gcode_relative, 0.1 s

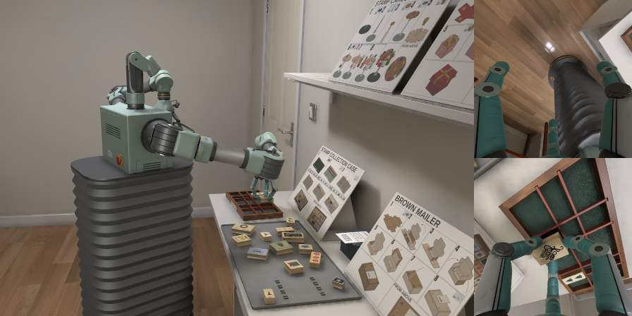R 530 -153 885, 0 0 -100, -17 99 0, 40, tips 0 -28 146, 23 13 146, -26 14 146. L 303 331 1114, 0 -1 -100, 76 -65 0, 142, tips 0 82 147, 71 -41 147, -71 -41 147. Base. Camera -599 -1502 1507, 57 78 -25, 81 -58 2

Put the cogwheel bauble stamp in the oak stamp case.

T1 G91 G1 X-0.4 Y-0.3 Z-2.4 A0.0 B0.0 C0.0 S25.3
